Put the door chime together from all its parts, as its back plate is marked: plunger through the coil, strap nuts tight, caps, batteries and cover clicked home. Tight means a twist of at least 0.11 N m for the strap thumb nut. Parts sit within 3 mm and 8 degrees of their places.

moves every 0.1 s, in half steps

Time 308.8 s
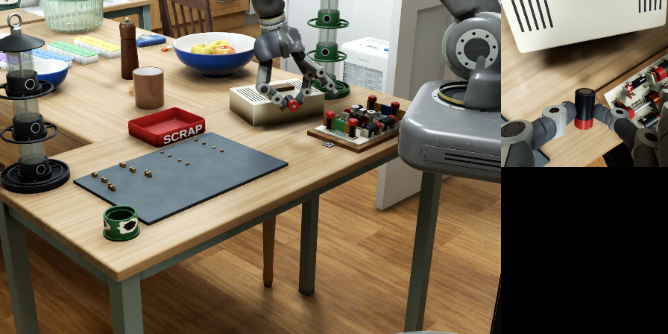C524 R524635645524597503596475512018t500478675i530603673m500519677r470596675e546500582

R582500528501592493500
R585500531498590492500
R586502533497586495500
R582510530498574496500
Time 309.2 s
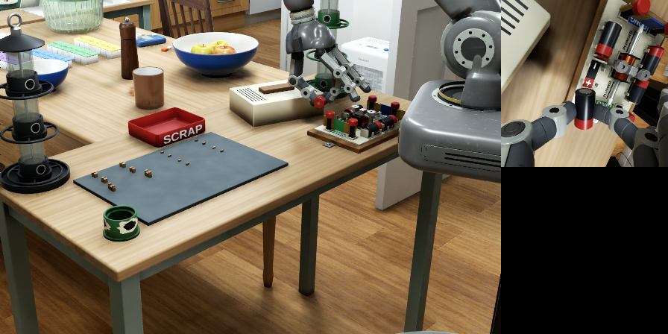C524 R543636652524596484581471448018t500478675i530603673m500519677r470595676e545504590

R573518524498558496500
R544526515498536496500
R516532506499514498500
R503520501
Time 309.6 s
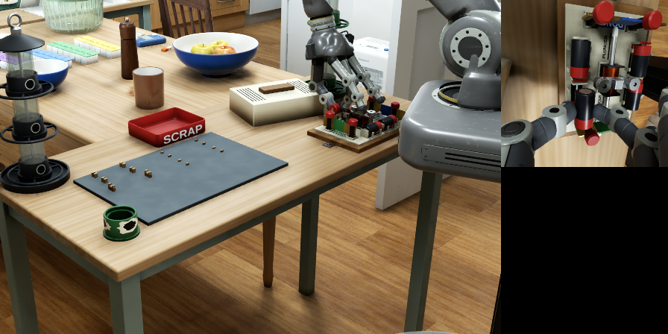C524 R551641654522595478566469432018t500478675i530603673m500519677r470595676e545508598

R500506500500500500500
hold
hold
R500500500
R500502500
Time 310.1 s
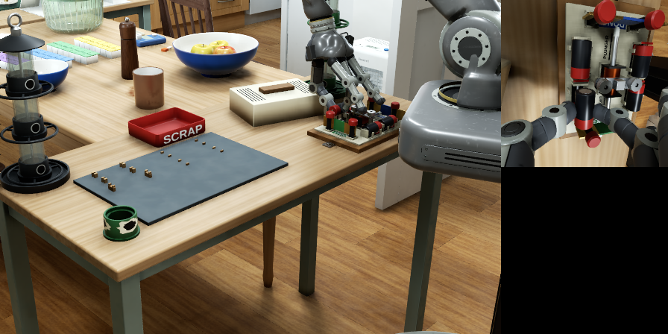C524 R551642654522595478566469431018t500478675i530603673m500519677r470595676e544509598

R500506500
R500508500
R500508500
R500506500e505502506
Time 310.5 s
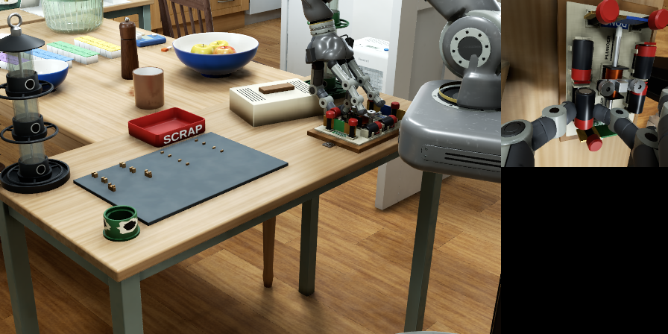C524 R551644654522595478566469431018t500478675i530603673m500519677r470595676e544510599

hold
R500500500
hold
hold
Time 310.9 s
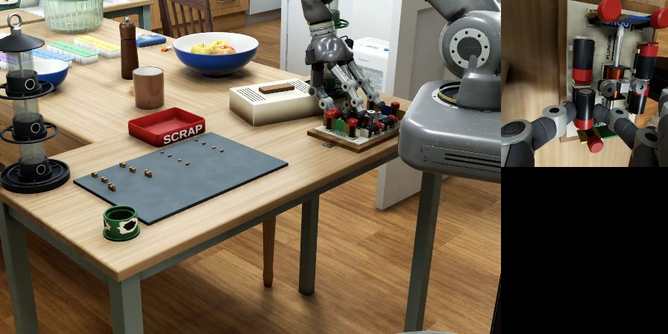C524 R551644654522595478566469432018t500478675i530603673m500519677r470595676e544510599

R501504502
R501506502
R500506500
R500506500
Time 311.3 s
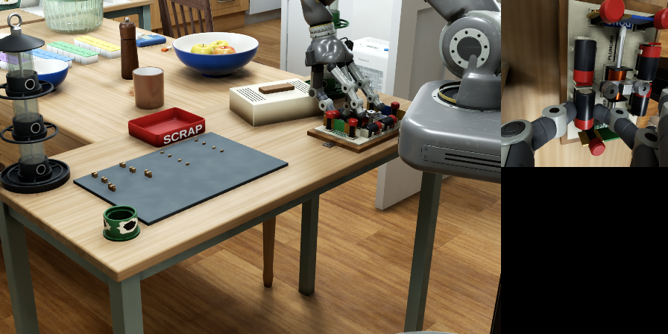C524 R551645655522595478566469432018t500478675i530603673m500520677r470595676e544511600

hold
hold
R500500500
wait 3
Rt500519492i500505497m500470486
Rt500508497i500502499m500487495
Rt500499500i500499500m500501500
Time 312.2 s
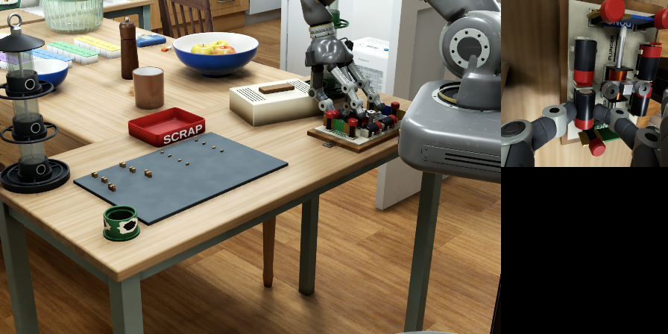C524 R551645655522595478566469432018t500478675i530605672m500520677r470595676e544511600

Rt500498500i500498501m500502500
Rt500497500m500502500
Ri500497502
Rt500498500i500501500m500501500r500504498
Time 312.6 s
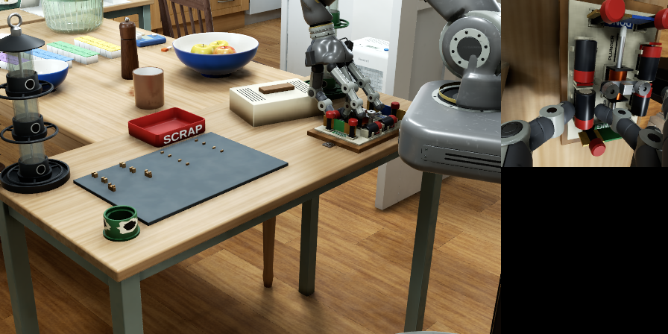C524 R551646655522595478566469432024t500475675i530602674m500523678r470595676e544511600

R500496500i500502499
R502492499i500504498
R502482499507500506500i500510494m500501500r500511494
R501472502516500515500t500499500i500512492r500516491
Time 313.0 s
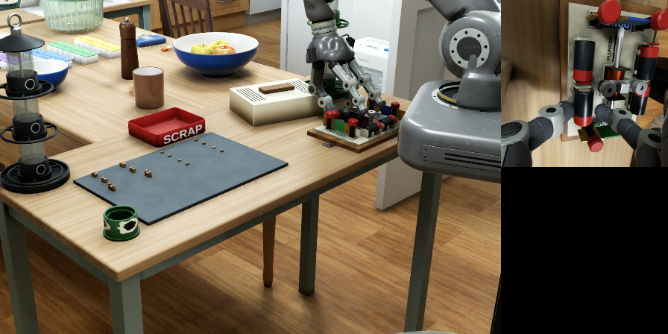C524 R551643655518596481567474430026t500474675i530608670m500524678r470604672e545508598

R501476502512500512500i500509494m500501500r500516490
R499486503504500505500i500510492r500515489
R496496502i500508494r500511492
Ri500505496r500508494
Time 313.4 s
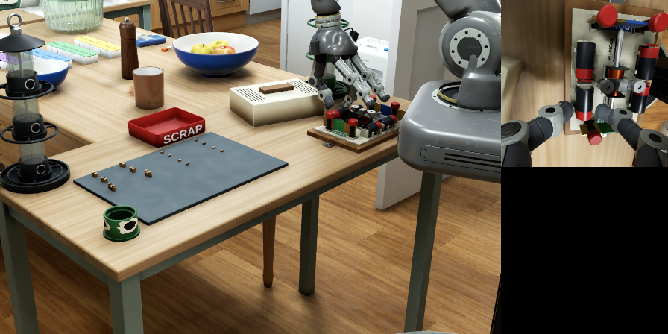C524 R551640655514598485568479430027t500474675i530619662m500524678r470622660e549504595

Ri500505496
Ri500505496r500501499
Rt500501500m500498500r500501499
Rt500504500m500496500
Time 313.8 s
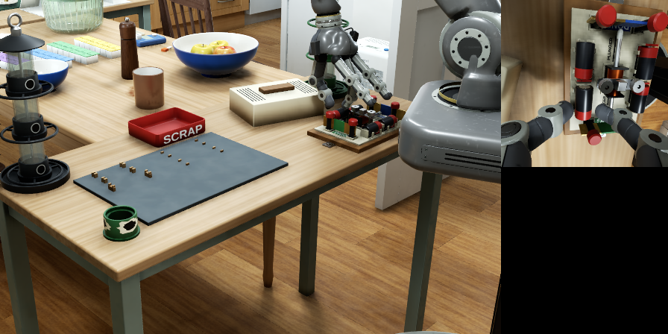C524 R551640655514598485568479429026t500474675i530624658m500524678r470623659e549504595

hold
Ri500501499m500496500r500502498
Rt500504500m500496500
Rm500496500
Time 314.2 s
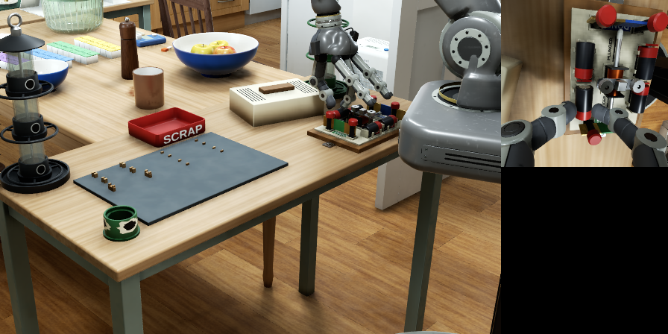C524 R551640655514598485568479429017t500478675i530625657m500519678r470622659e549504595

Rt500504500m500496500
Rt500504500m500496500
Rm500496500
Rt500504500m500496500
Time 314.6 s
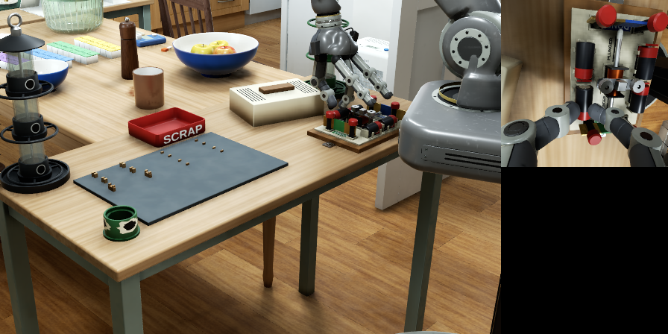C524 R551640655514598485568479429008t500482675i530625657m500514678r470622659e549504595

Rm500496500
Rt500503500m500496500
Rt500504500m500496500
Rm500495500
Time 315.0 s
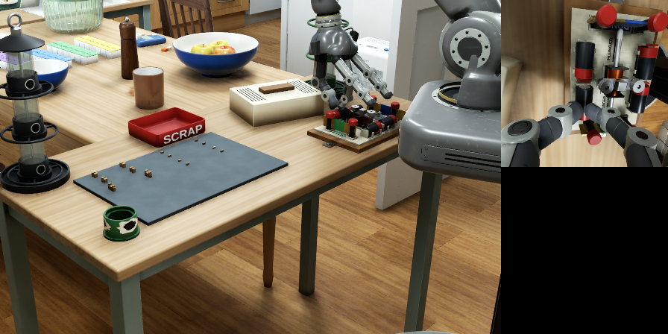C524 R551640655514598485568479429000t500486675i530625657m500509678r470622659e549504595

Rt500504501
R500504500t500504501
R500508500t500502500m500499499
R500512500t500503498i500497503m500493497r500501499
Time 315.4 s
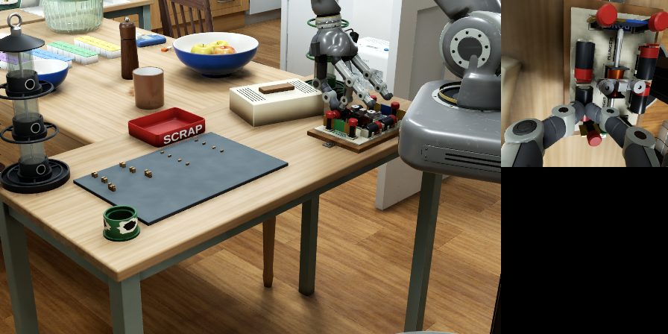C524 R551641655515598485568479429000t500489676i530625657m500510679r470622659e549504595

R498518501t500504498i500495505m500489496r500499501
R498522501t500503498
R498524501i500498502
R498524501
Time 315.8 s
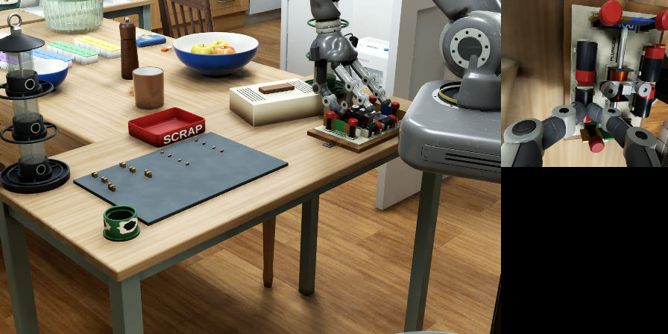C524 R551643655515598485568479429000t500490675i530621661m500512679r470621661e548506597

R498526501
R500528500
R500524500
R502508499
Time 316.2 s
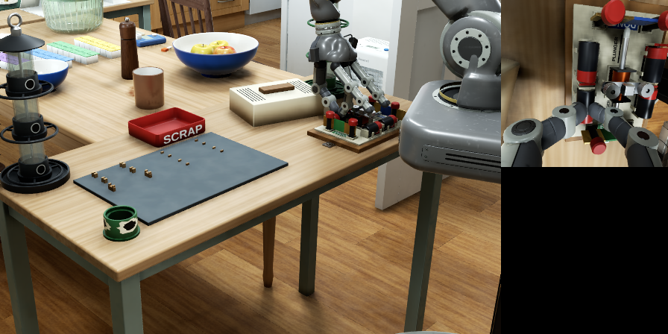C524 R551644655515598485568479429000t500491674i530620661m500514680r470621660e547506597

R502490499
R500486500
R498490501
Rt500503499m500490495
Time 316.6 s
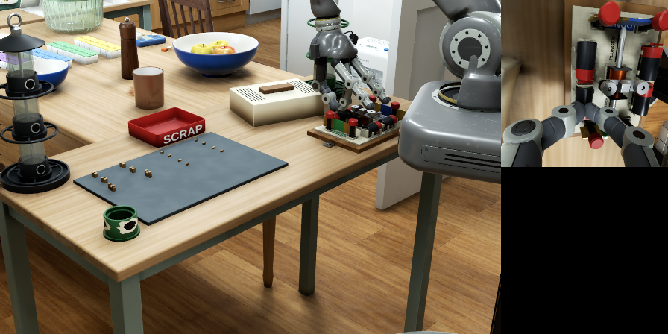C524 R550642655514598485568479429000t500490675i530620661m500508679r470621660e548505596

Rt500504499m500489495r500499501
Rm500488495
R506484499500494500500t500503499m500491496r500499500
R517464499501486502500t500499500i500503498m500498498r500502498
R544462495502464504500t500495501i500504496m500504499r500505496
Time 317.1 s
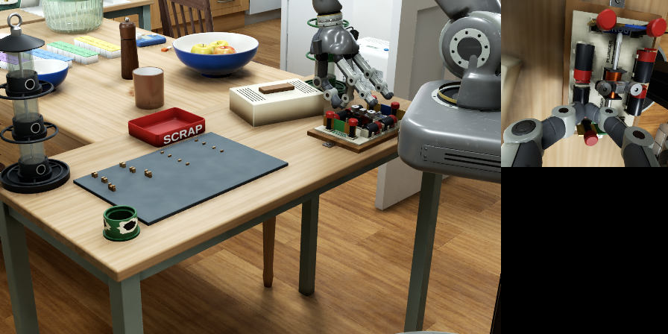C524 R552639655515598486570479432000t500490675i530620661m500508679r470618663e551502594

R574470492504436505500t500495501i500504496m500505499r500507494
R587484493503418507500r500505496
R589494492502410508500r500502498
R584498492502412508500r500501499
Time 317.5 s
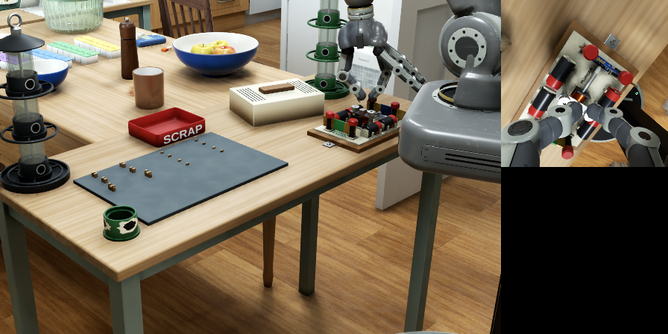C524 R568634654514599496596485476004t500485676i530624657m500513678r470624658e566492589

R575498491502418508500r500502498
R572500493499424507500r500503497
R570502494498432505500
R570502494497436503500
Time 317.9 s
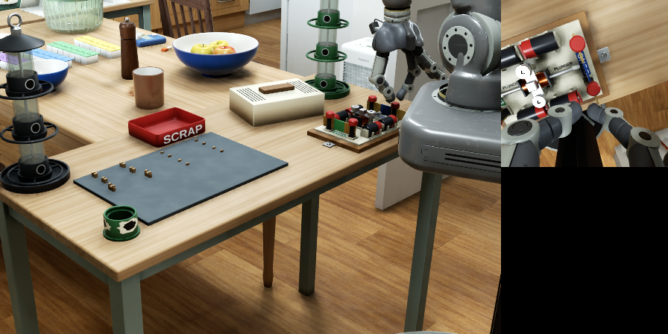C524 R585634652508600503593491537005t500485676i530624657m500513678r470623659e581488588

R561516494497446503500
R551542496497460503500
R532554498498476501500
R513546499500490500500
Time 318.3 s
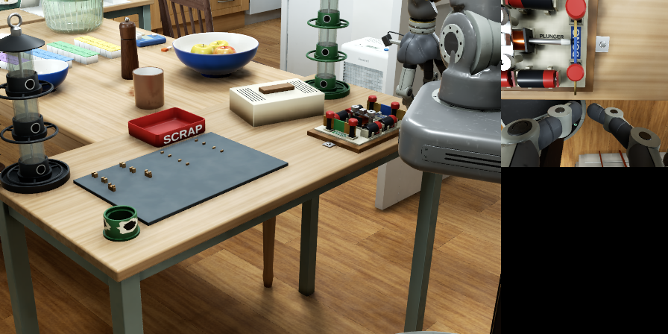C524 R598642652504600504572495569005t500485676i530624657m500513678r470622659e588490595

R501528497500498500500
R500512500
hold
hold
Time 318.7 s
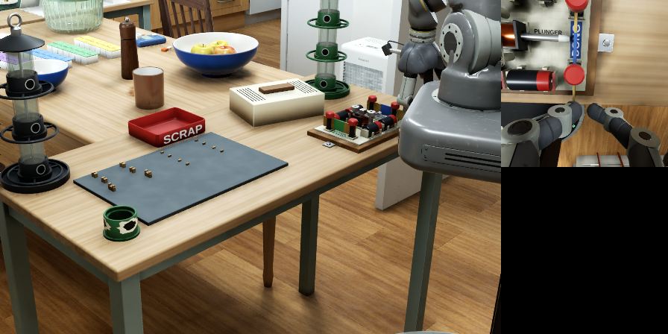C524 R598646651504600504572495570005t500485676i530624657m500513678r470622659e587492599

hold
R495500504
R491500509e503502503
R492500510e503502505
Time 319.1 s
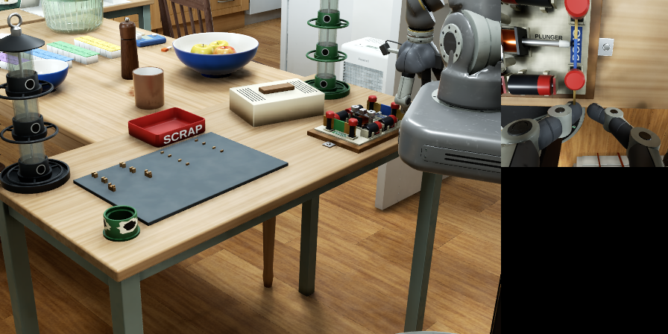C524 R597646653504600504572495570005t500485676i530624657m500513678r470622659e588492599

R493498510
R493498508
R494500505
R495500504
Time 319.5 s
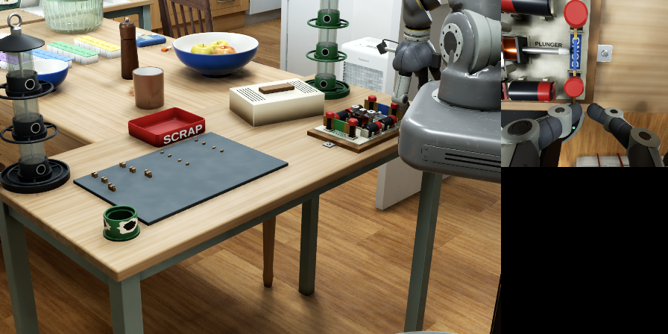C524 R595646654504600504572495569005t500485676i530624657m500513678r470622659e587492600

R495500504
hold
hold
hold
R503496497
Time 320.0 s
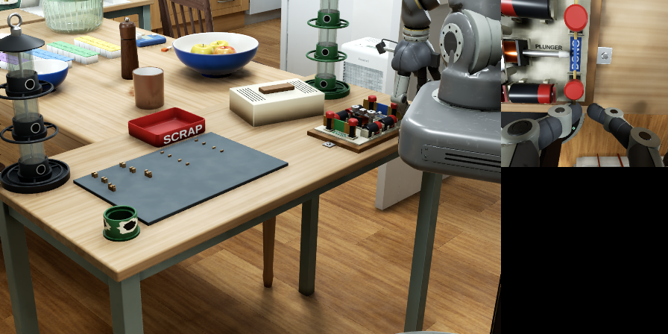C524 R595645654504600504572495570005t500485676i530624657m500513678r470622659e587492600

R506488493
R499470494
R483454497
R446448494
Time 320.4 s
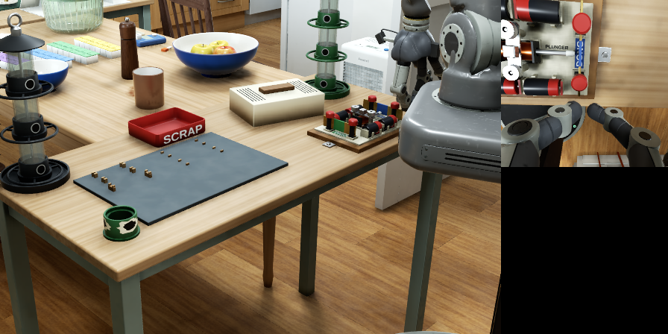C524 R594639653504600504572495569005t500485676i530624657m500513678r470622659e587489594

R411452489501500497500
R388470486
R378488484
R376498485502500499500
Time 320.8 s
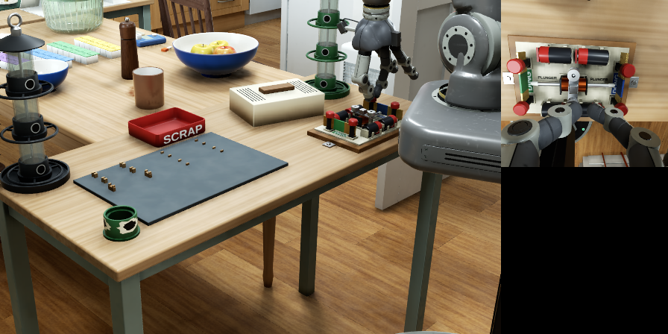C524 R567632650505600505572493569005t500485676i530624657m500513678r470622659e580487585

R376500485
R377502482
R383508486500500500500
R412534490
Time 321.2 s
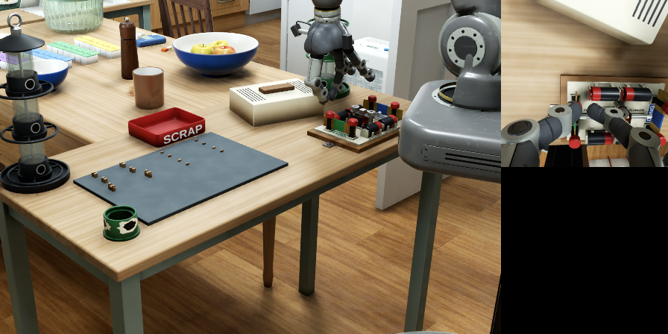C524 R541634647506600506572491569005t500485676i530624657m500513678r470622659e568490585

R446558492e453530533
R477560498e467528533
R496544500e481520524
R502524499e493510514
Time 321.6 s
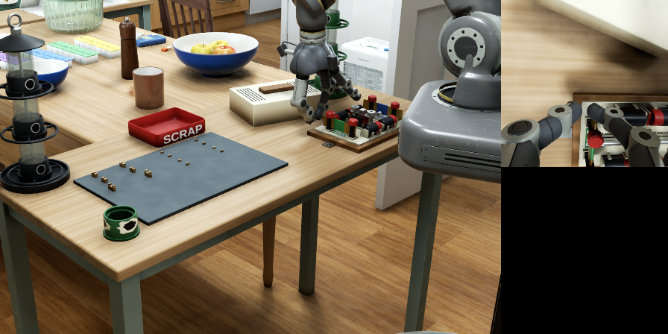C524 R536645646506600505572492569005t500485676i530624657m500513678r470622659e560496591

Re500502504
hold
R500498500502500499500
R500500500
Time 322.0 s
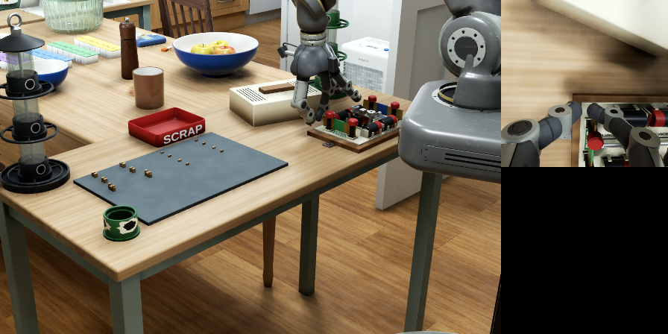C524 R536645646506600506572491569005t500485676i530624657m500513678r470622659e559496591

hold
hold
R503498497
R506498493
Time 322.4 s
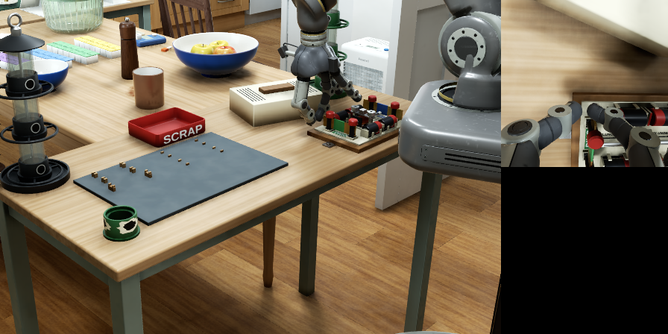C524 R537645646506600506572491569005t500485676i530624657m500513678r470622659e559496591

R508500494
R506500495
R505500496
R503500497
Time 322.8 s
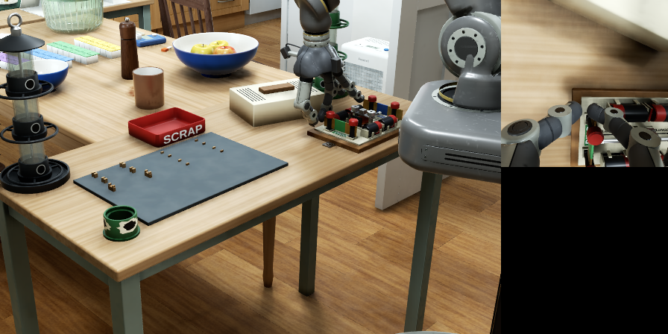C524 R538645645506600506572491569005t500485676i530624657m500513678r470622659e560495590

R503500497
hold
hold
hold
R495494504
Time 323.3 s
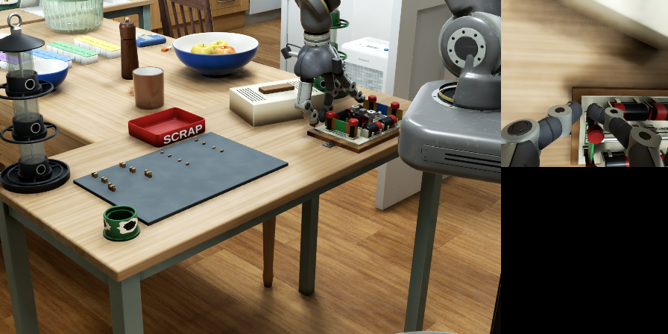C524 R538645644506600506572491569005t500485676i530624657m500513678r470622659e560495590

R493488508500498500500
R499478512498496501500
R505470515498488501500
R515472533495468504500
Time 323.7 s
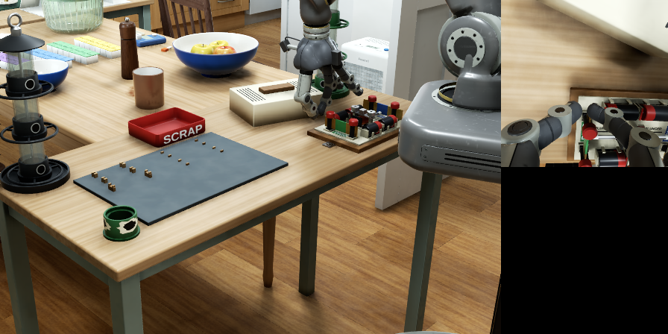C524 R538641647506600506568492572005t500485676i530624657m500513678r470622659e563494589

R521482550490448507500
R523492553490448507500
R518498544494460505500
R510500522496478502500
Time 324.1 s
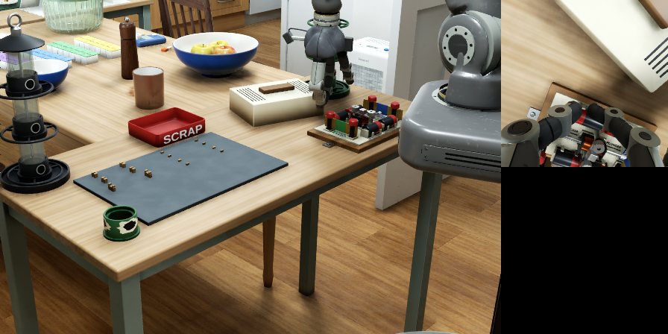C524 R542638657500600501539499592005t500485676i530624657m500513678r470622659e571495598

hold
R500500500
hold
Rt500499500m500501500
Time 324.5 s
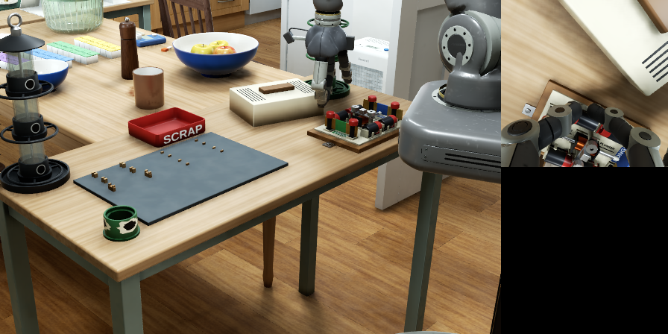C524 R543638658500600500536500593005t500485676i530624657m500513678r470622659e571495599

Rt500489504m500511504
Rt500469508m500536508
Rt500440505m500559504
Rt500433496m500563496
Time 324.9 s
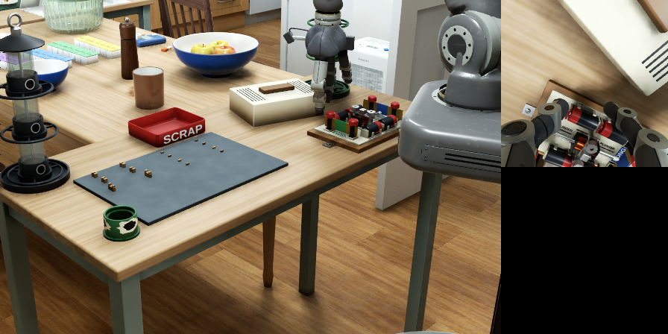C524 R543638658500600500536500593067t500457684i530624657m500547686r470622659e571495599

Rm500543492
Rt500472492
hold
hold
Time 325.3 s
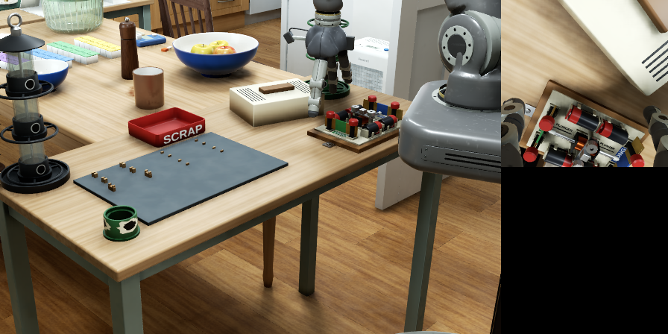C524 R543638658500600500536500593152t500409677i530624657m500589678r470622659e571495599

R500492500t500503499m500497500r500502498
R498484501500498500500t500512500m500488500
R493480508500496500500
R485480516500492500500t500510499m500490499r500503497
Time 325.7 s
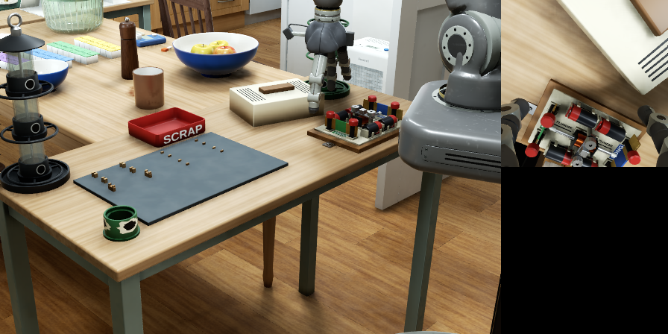C524 R542636658500600500535500594142t500416677i530624657m500581679r470621660e572494597

R474486525500482500500t500508499m500490499
R466492531502476499500t500507500m500489500
R463498535502470499500t500506500m500488500e493516528
R461500536502466499500t500507499m500488500
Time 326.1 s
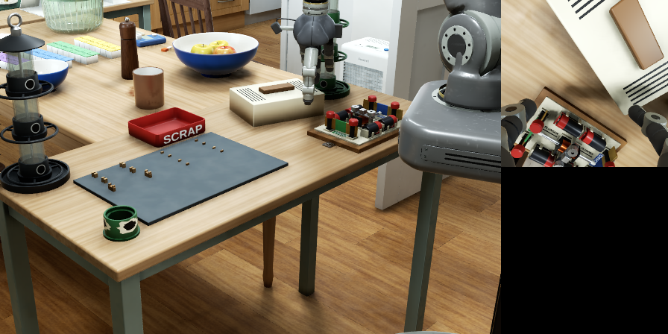C524 R535633665500600501517499598117t500426677i530624657m500567678r470621661e570497601

R463500539503464501500t500507499m500488500
R462500537503462501500t500508499m500488500
R461500536503462501500t500508500m500488500
R463500535503464501500t500509500m500488495
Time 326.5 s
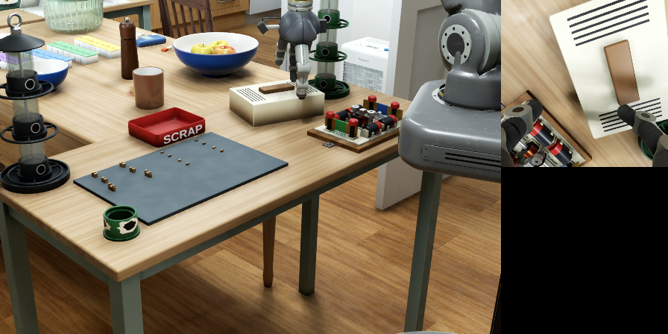C524 R527633673500600502488498599094t500434676i530624657m500552678r470621661e568502607

R463500535503466501500t500510500m500488490
R467500533503470501500t500510500m500486483
R470502530503476501500t500510500m500490487
R474504525503480501500t500509499m500497492
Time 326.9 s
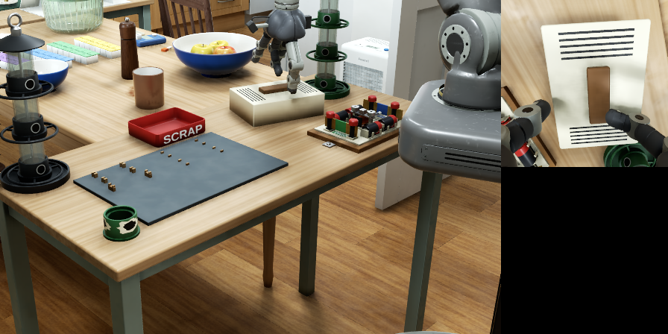C524 R519634681499600504465496594065t500445676i530624657m500534662r470621661e565507613

R480508518501484502500t500512492m500499498
R485512516501490502500t500512488
R492514510500494500500t500513484m500499500
R495512504t500510492m500496499
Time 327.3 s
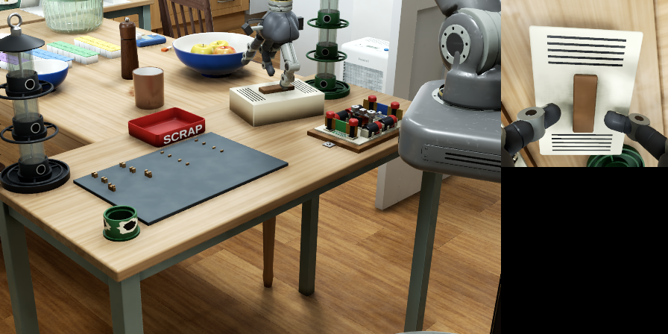C524 R515636684498600503457496590049t500461665i530624657m500533660r470621661e564510616

Rt500509501i500495504m500485495r500501499
R500500500t500497503i500501500m500500501r500504496
Rt500498497m500504502
Rt500499495
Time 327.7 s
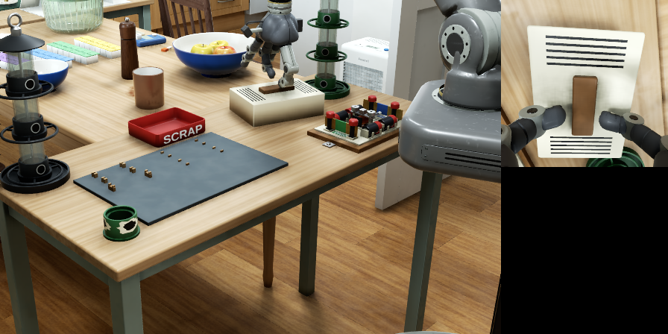C524 R515637684498600503457496590038t500466663i530623658m500527659r470620661e564511616

R500502500
R501512502
R503522503
R503526503
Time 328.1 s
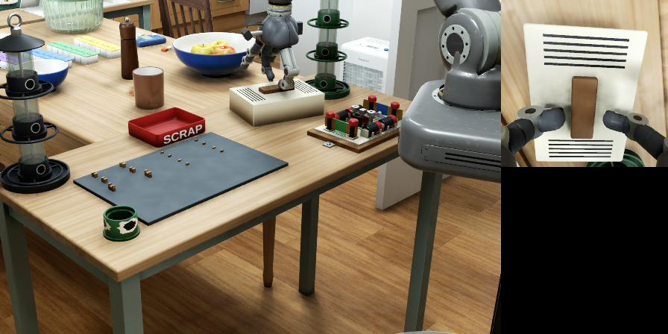C524 R515639685498600504457496590043t500466658i530625657m500532660r470620661e563512617

R501524502
R500514500503500501500
hold
R499500498500500500500
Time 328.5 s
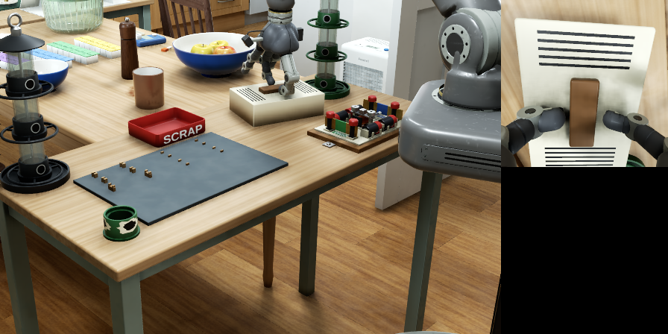C524 R516643685498600504457495590043t500466658i530625657m500532660r470620661e563513618

hold
hold
Rt500501500m500495500
R500500500t500502500
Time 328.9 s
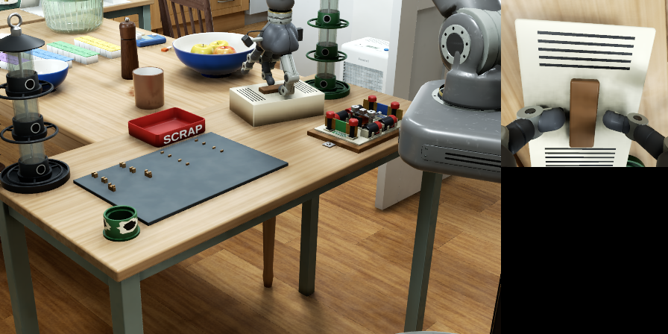C524 R515643685498600504457496590042t500466658i530625657m500531660r470620661e563514618

Rt500505500m500495500
Rt500506500m500495500
Rt500505500m500495500
Rt500504500m500495500
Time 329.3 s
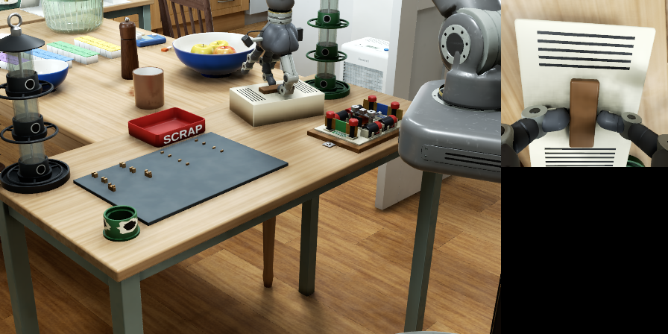C524 R515643685498600504457496590030t500471658i530625657m500524660r470620661e563514618

Rt500498500m500498500
Rt500501498i500498502m500495497r500504497
Rt500505497i500493506m500490495r500499500
Rt500509496i500493506m500486493r500495504
